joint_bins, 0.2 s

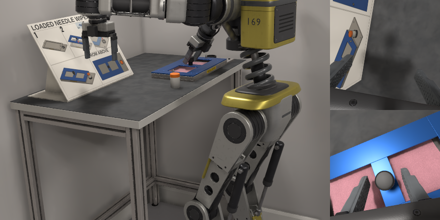R joints 96 65 -123 128 -143 57 -98, 439 -253 49, 57 1 -82, 1 -100 0, 56. L joints 98 40 -98 89 96 -87 -31, 493 198 141, 0 0 -100, -98 -19 0, 110. Torso joints 428. Base. Camera -816 1357 485, 63 -72 -31, -76 -65 -4

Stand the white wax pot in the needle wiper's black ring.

140 138 133 148 142 145 123 130 128 128 128 128 128 128 128 254 128 128 128 128
